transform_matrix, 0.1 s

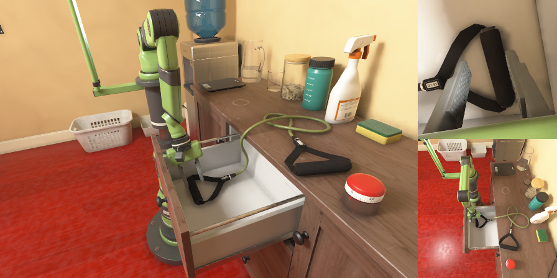R 341 29 68, 31 13 -94, -5 -99 -15, 45. Camera 931 -105 578, -83 27 -49, 34 94 -6
matrix: 0.948 -0.047 0.314 0.341 -0.091 -0.988 0.128 0.029 0.304 -0.150 -0.941 0.068; gripper: 0.045

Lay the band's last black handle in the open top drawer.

matrix: 0.956 -0.107 0.273 0.348 -0.147 -0.980 0.132 0.036 0.253 -0.167 -0.953 0.122
